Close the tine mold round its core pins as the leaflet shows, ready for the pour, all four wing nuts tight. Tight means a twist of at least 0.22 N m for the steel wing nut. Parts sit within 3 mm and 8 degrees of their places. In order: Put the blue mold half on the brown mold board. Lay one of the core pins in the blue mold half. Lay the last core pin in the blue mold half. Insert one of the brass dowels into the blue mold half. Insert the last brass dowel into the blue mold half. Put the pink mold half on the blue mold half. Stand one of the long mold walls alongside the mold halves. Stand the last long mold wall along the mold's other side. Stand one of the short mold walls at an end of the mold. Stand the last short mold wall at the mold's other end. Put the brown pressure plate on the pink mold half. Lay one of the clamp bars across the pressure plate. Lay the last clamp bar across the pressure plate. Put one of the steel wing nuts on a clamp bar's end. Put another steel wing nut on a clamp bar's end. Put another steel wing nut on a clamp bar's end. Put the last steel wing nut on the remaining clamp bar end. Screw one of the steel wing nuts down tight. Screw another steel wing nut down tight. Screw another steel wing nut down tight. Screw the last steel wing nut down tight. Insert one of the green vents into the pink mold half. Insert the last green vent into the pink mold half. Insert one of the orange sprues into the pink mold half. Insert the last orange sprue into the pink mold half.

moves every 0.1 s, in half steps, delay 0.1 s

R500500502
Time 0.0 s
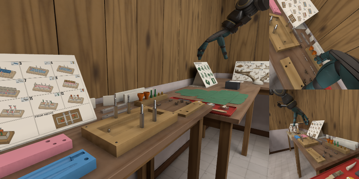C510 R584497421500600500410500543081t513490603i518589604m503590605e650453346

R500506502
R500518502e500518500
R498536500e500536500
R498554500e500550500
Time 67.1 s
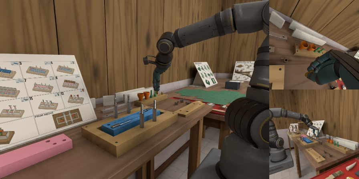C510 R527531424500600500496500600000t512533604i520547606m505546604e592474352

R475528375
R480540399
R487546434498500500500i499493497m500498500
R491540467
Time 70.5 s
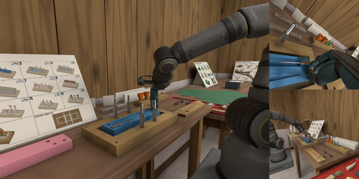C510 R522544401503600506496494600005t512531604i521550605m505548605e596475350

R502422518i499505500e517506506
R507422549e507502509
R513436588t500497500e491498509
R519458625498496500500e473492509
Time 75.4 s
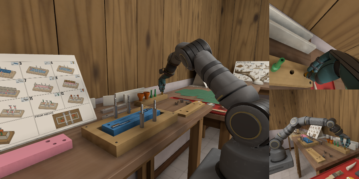C510 R545544492500600500469500595000t513533604i520545605m505546605e554496390

R473416447
R458428415e481440414
R445448388
R439462373
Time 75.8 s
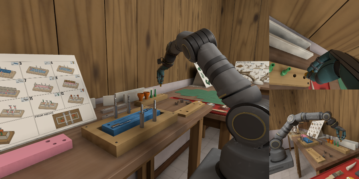C510 R540531483500600500469500595000t513533604i520545605m505546605e554489383

R437474367
R438480365
R439486367
R441488369
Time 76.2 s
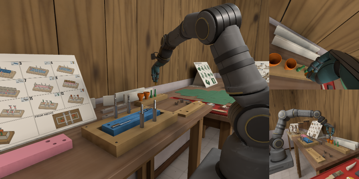C510 R529526460500600501470499595000t513533604i520545605m505546605e556477361

R441494369e646478471
R439494369e643494497
R439488369e610504503
R437484367e571506497
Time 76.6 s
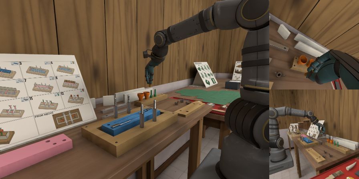C510 R519525437500600500469500595000t513533604i520545605m505546605e578472353

R438488365t499506498
R436494365
R433500366
R431506368
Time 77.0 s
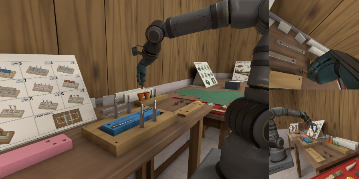C510 R508523413500600500469500595000t513533604i520545605m505546605e588473352

R429512370
R427518370
R427528374
R426536378
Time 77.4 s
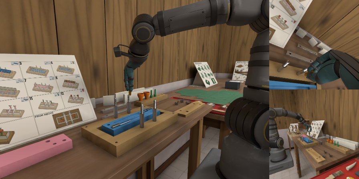C510 R496525390500600500470500595000t513533604i520545605m505546605e584473350

R431548386
R436558399
R453564427
R472560457
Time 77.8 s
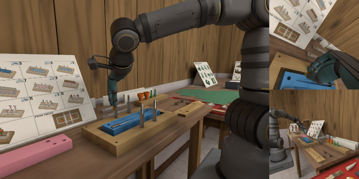C510 R484534371500600500470500595000t513533604i520545605m505546605e573472347

R488542483
R496520496
hold
hold
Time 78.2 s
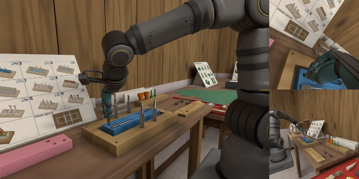C510 R482541367500600500469500595000t513533604i520545605m505546605e568473345

R502500502
hold
R500502502503500494500
R496502504503500490500
R496506504503500490500
R498510504
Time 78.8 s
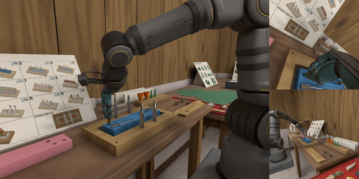C510 R482541367503600501469500595000t513533604i520545605m505546605e567473345

R500512502
R500514502
R500514502
R502514502
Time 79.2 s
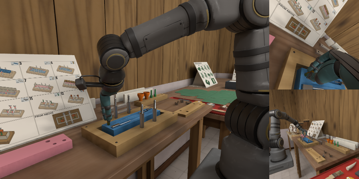C510 R481543367505600502469500595000t513533604i520545605m505546605e565473344

R502512502t498507498
R500512502
R500508502
hold
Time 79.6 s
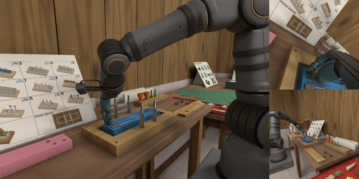C510 R481545367505600501469500595001t512532604i520545605m505546605e564473344

R502502502
hold
hold
R502500502t500504499i500498500m500497499
R502498502t500501500i500499500m500499500
